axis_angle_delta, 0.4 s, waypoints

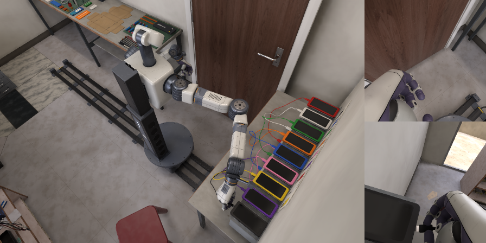R -175 -812 916, 0 -35 -94, -100 5 -2, 0, tips 10 38 105, 19 56 107, 7 45 62, -10 43 56, -22 41 51. L 365 63 783, -51 -44 -74, -86 21 46, 14, tips 17 -26 106, 17 -67 108, 7 -43 74, -10 -40 66, -21 -39 60. Base. Camera -444 -924 2104, 31 45 -84, 72 -69 -10

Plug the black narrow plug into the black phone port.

right position: 0.0 -0.1 0.0; rotation: 0.66 0.37 0.65 0.1; thumb: 1.1 2.6 -2.3; index: 0.6 -2.7 -2.0; middle: 0.0 0.0 0.0; ring: 0.0 0.0 0.0; little: 0.0 0.0 0.0
left position: 0.0 0.0 0.0; gripper: 1.5; thumb: 0.0 0.1 0.1; index: 0.0 0.0 0.0; middle: 0.0 0.0 0.0; ring: 0.0 0.0 0.0; little: 0.1 0.0 -0.1
base: 0.0 0.0 0.0
